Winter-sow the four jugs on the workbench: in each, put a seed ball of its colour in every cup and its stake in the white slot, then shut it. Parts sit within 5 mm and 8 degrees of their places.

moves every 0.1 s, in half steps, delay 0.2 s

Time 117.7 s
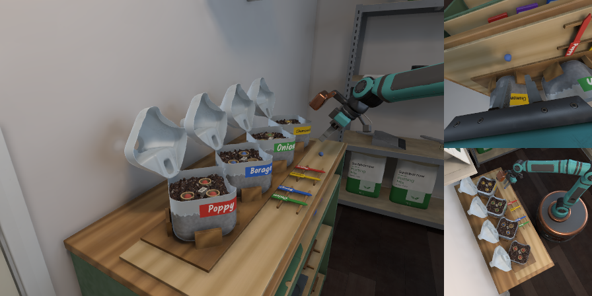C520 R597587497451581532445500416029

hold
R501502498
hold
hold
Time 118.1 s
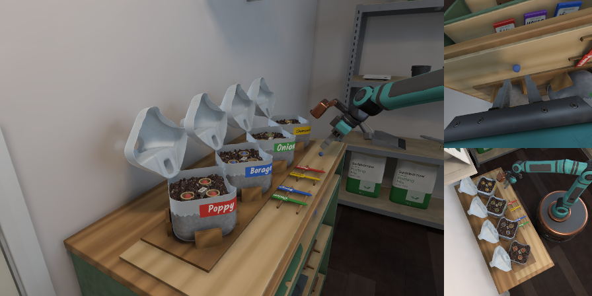C520 R599594499451582530447500415029

R497512501
R494526501
R491538504
R491542504
R492536505
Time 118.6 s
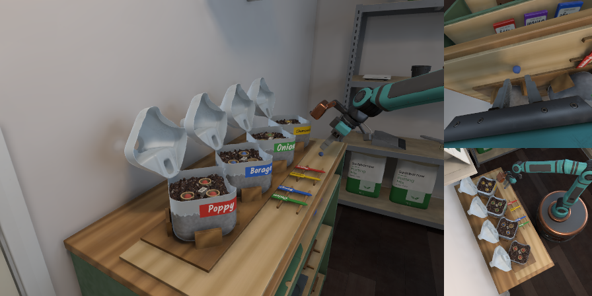C520 R599595499451582530447500415029

R494528501
hold
hold
hold
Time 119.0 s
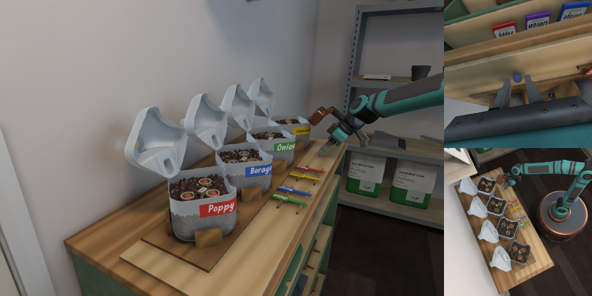C520 R597602500451582530447500415029

R501500498500500500497
hold
R500498500500500500497
hold
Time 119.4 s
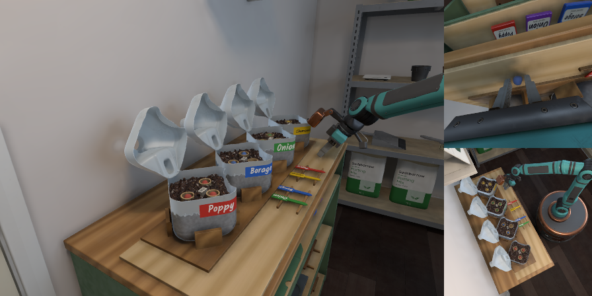C520 R597603500451582530447500415026

R499496497500500500497
hold
R499498497500500500497
R501498498
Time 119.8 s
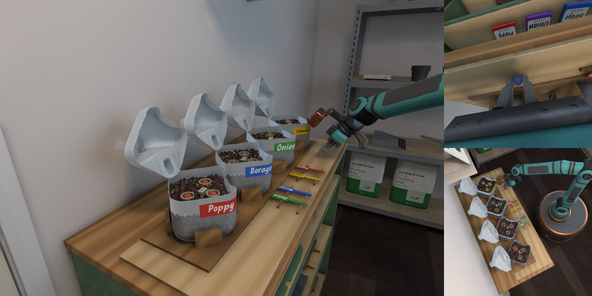C520 R597603500451582530447500415020

R501498498500500500497
R501498498
R499496497
R495484490
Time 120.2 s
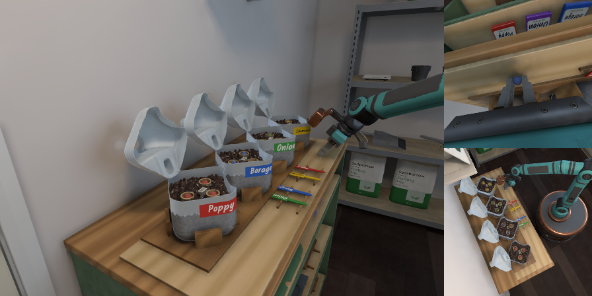C520 R597603500451582530447500415017

R488470478
R473452460
R460440442
R443430425
R433424411
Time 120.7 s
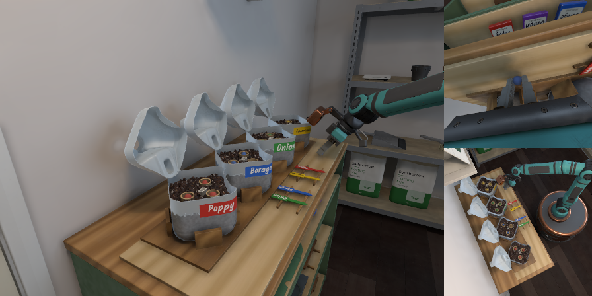C520 R595600498451582530447500415017

R424422403
R419422400
R416422401
R412424403
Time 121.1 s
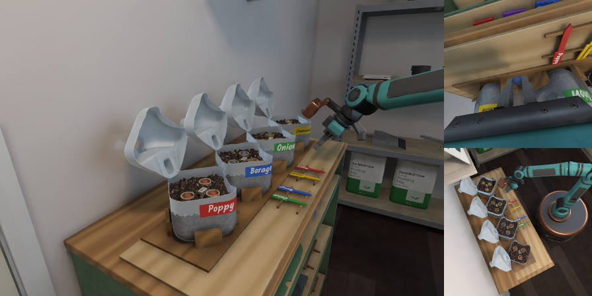C520 R586589486451582530447500415017

R408428405
R404432405
R398438406
R394446406
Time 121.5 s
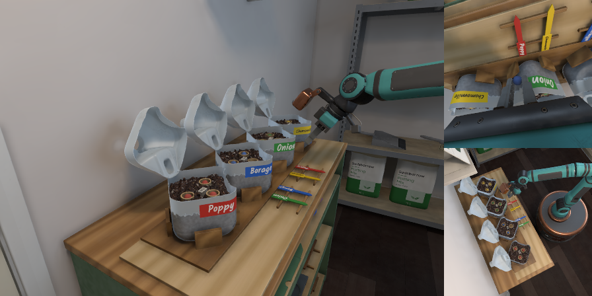C520 R572577471452582531447500415017

R387456409
R384470409
R380482413
R379496415
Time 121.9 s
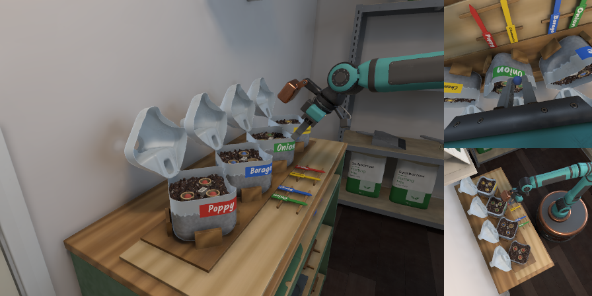C520 R556569457452582531447500415017

R379510418
R384522421
R397534431
R415538443
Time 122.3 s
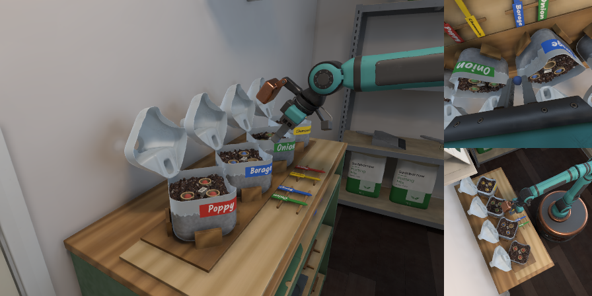C520 R537567444452582531447500415017

R440538460
R462532474
R481522486
hold
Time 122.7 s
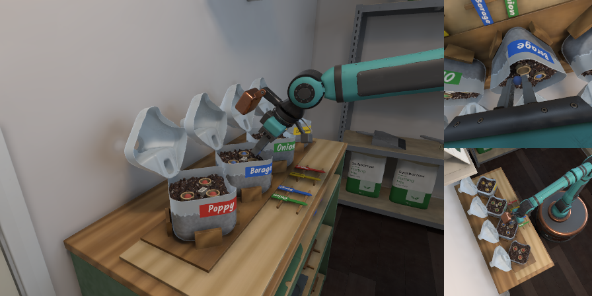C520 R523573434452582531447500415017

hold
hold
hold
hold
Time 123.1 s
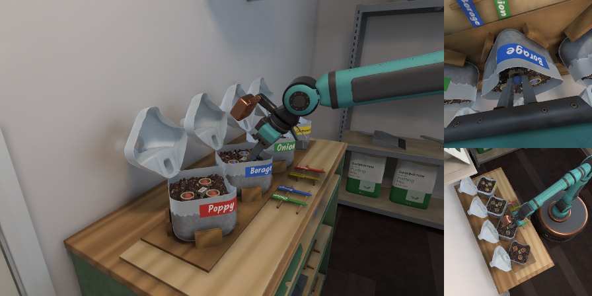C520 R520576432451582530447500415017

hold
hold
R503498502
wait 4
R501496498500500500512
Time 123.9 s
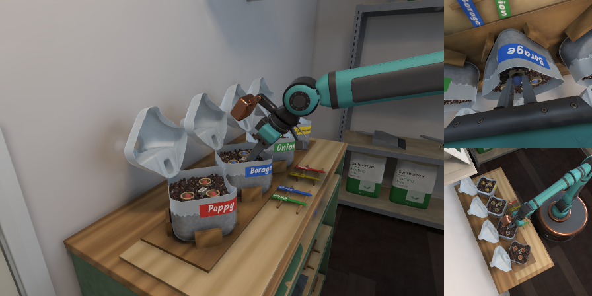C520 R520576433451582530447500415017

hold
hold
R503498499
R508490498
R518476494
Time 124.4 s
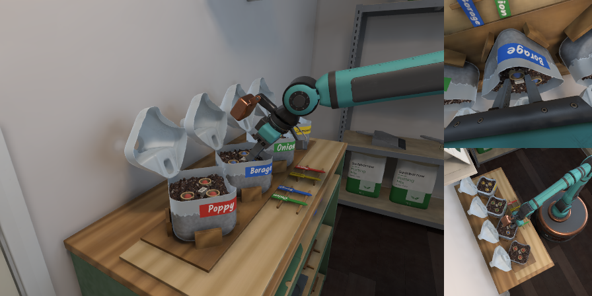C520 R520576433451582530447500415029

R535462489
R558454482
R578458478500500500503
R589472475
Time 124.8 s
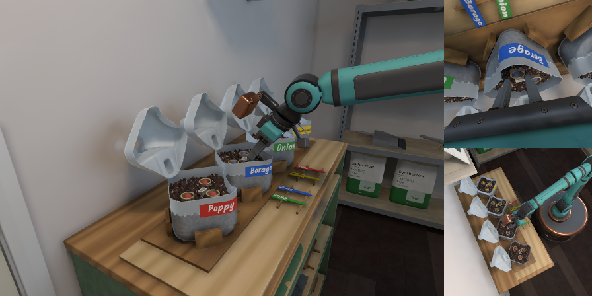C520 R522574432451582530447500415029

R590494476
R585520480
R581548487
R577576494
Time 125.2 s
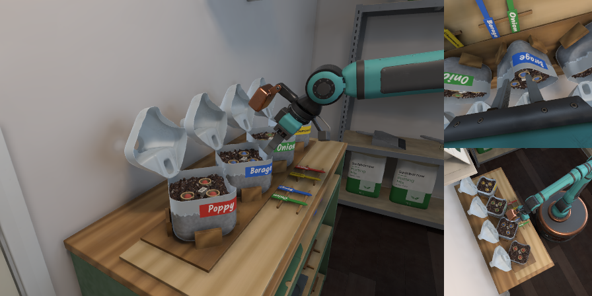C520 R534569429451582530447500415032

R571594499
R563600501
R550594503
R536580503
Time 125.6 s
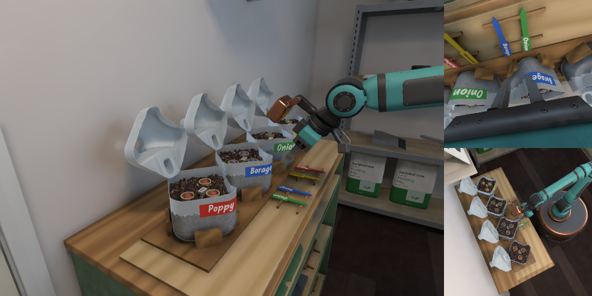C520 R546578427451582530447500415032

R521558501
hold
R504514500
hold
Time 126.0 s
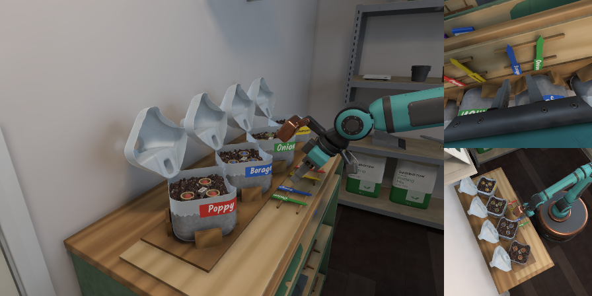C520 R552592428451582530447500415032

hold
hold
R500510500
R496524502
R493536503
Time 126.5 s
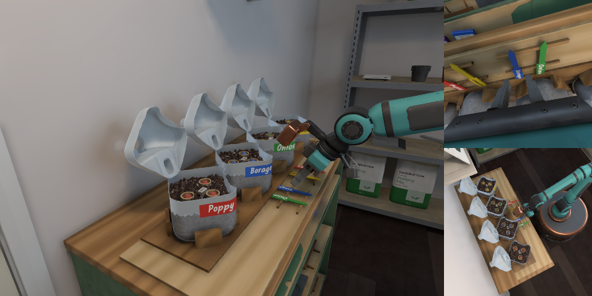C520 R553594428451582530447500415032

R491542504
R493536503
R494528501
R497516501
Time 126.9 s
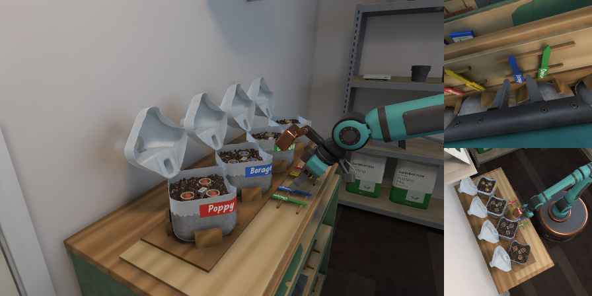C520 R552599429451582530447500415032

hold
hold
R503498499500500500497
R503498499
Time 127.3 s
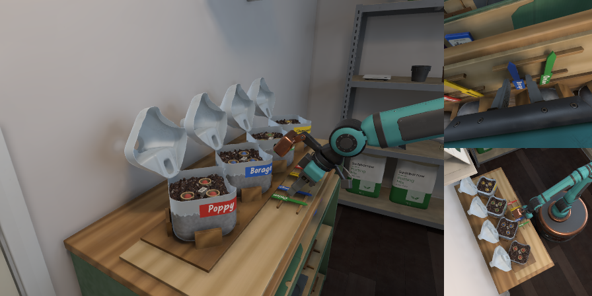C520 R551603429451582530447500415032

hold
hold
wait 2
R500498500500500500497
hold
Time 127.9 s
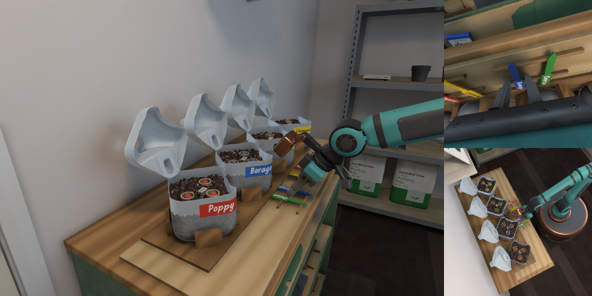C520 R551603429451582530447500415029

R501498498500500500497
R501498498
R501498498500500500497
hold
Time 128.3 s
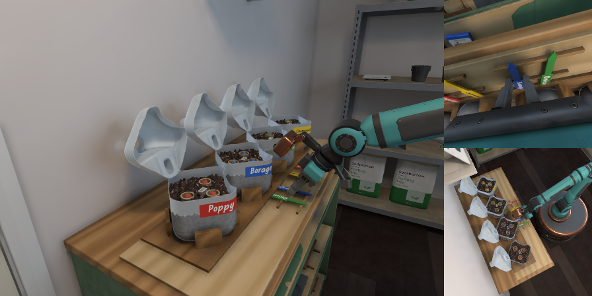C520 R551603429451582530447500415024

R501498498500500500497
hold
R501494498
R500480496
R496458491
R491432480
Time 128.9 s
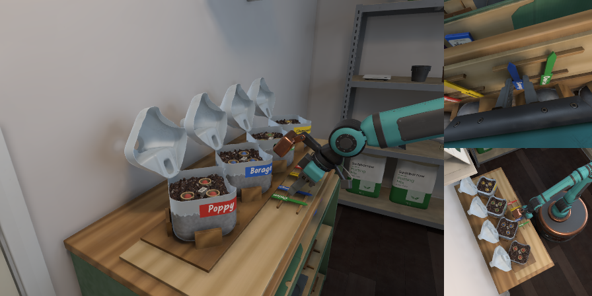C520 R551603429451582530447500415022

R487412468
R486394458
R486384451
R483386456
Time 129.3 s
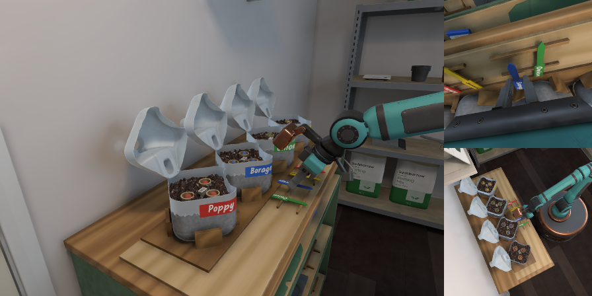C520 R550595427451582530447500415021

R474400465
R465426481
R458450492
R462478500
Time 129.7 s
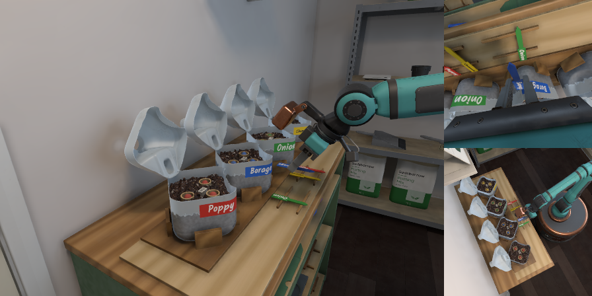C520 R547578420452582530447500415021

R470500503500500500500
R483516501498500496500
R490522501494500491500
R494526501491500485500
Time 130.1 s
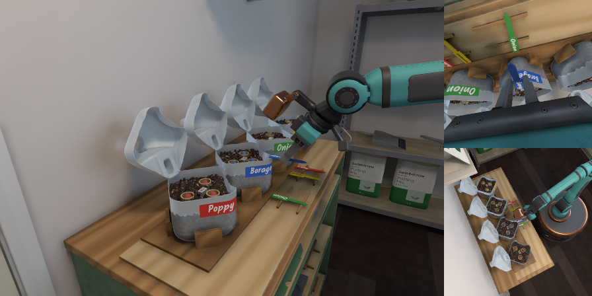C520 R541572420452582530447500415021

R492530505488500481508
R488532509488500478500
R485530509488500478500
R485522509488500481500
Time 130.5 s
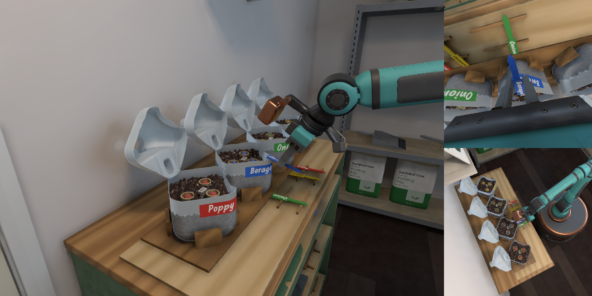C520 R539576420457586527447500415022

R486512508491500485500
R492494505
R497474501
R503448499502500504500
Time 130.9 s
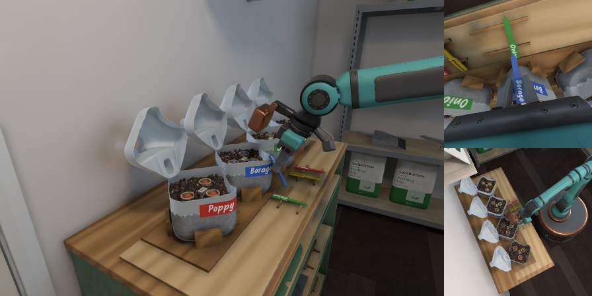C520 R537580422466592521447500415022

R501424498505500510500
R497402501511500516500
R492390505513500520500
R482396510514500523500
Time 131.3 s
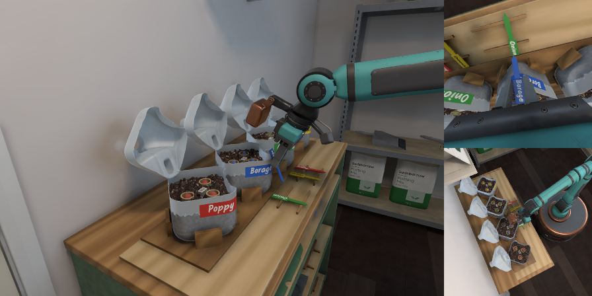C520 R536575422467592521447500415022

R473410516514500523500
R462434523512500522500
R452456531512500522500
R440482540514500523500
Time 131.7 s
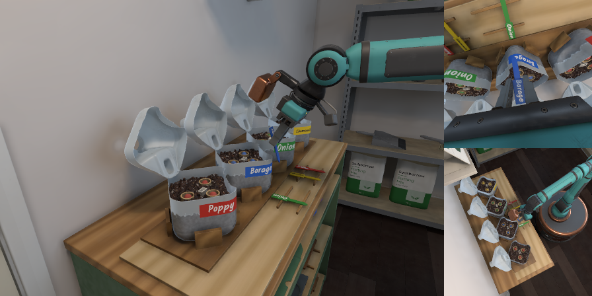C520 R534559423457586527447500415022

R431500547516500524500
R428516547514500523500
R435524544512500519500
R449528532
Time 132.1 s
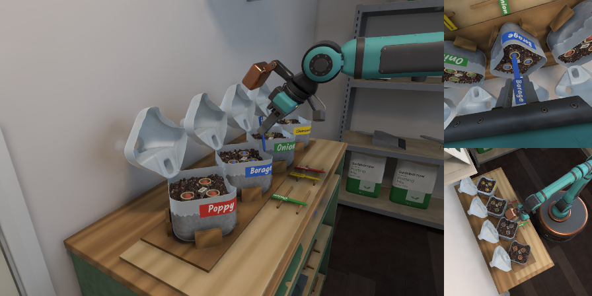C520 R525554429447578533447500415022

R465528523505500508500
R483520513
hold
R499504502
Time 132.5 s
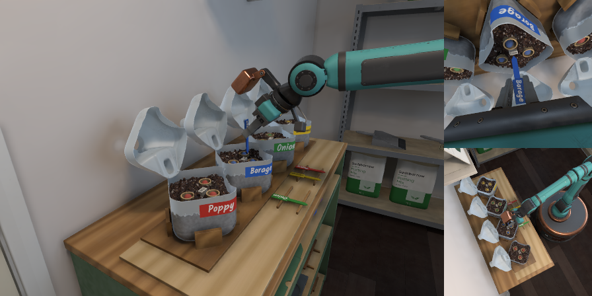C520 R516559435441572537447500415022

hold
hold
hold
R503500499501502503500
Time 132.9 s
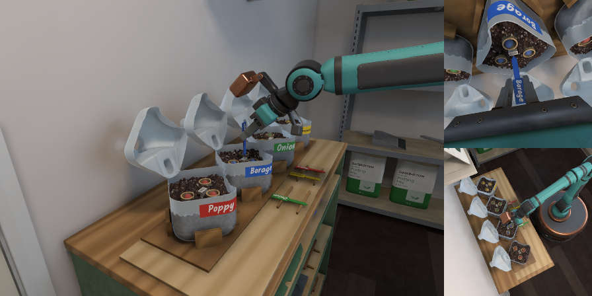C520 R515560436441571537447500415022

R502502501504502505500
R500508500
R500514500502502504500
R501522498
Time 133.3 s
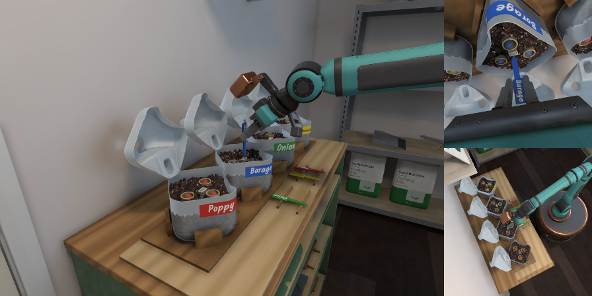C520 R515561436440570538446500416022

R503530499
R503538499
R503542499
R503542499
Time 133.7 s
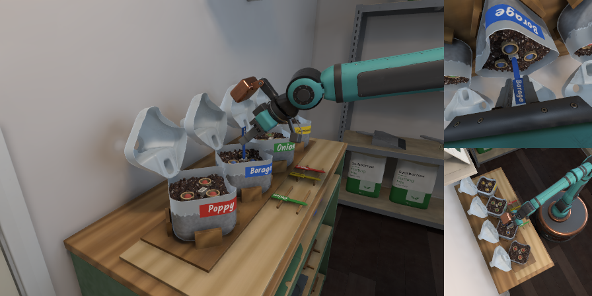C520 R515565436440570539446500416022

R503540499
R503532499
R501524498
hold
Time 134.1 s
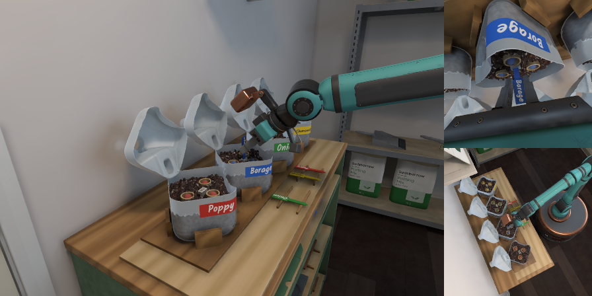C520 R515572436440570539446500416022

hold
R503500499
hold
hold
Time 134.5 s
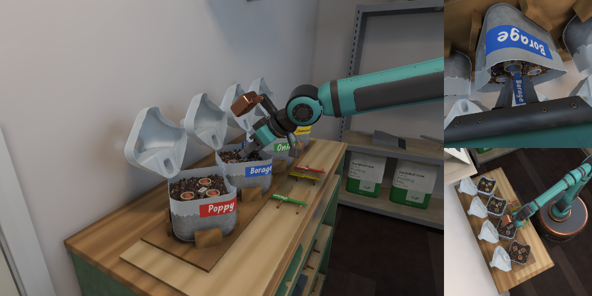C520 R515574436439569539446500416022

R503500499500500500510
hold
hold
hold
R508490495
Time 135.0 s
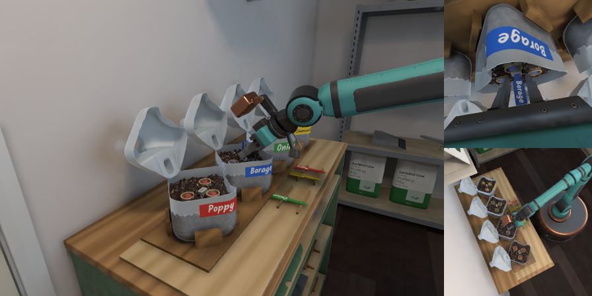C520 R515574436439569539446500416032

R519478488
R538466477499500497500
R558456463498500496500
R577460451497500493500
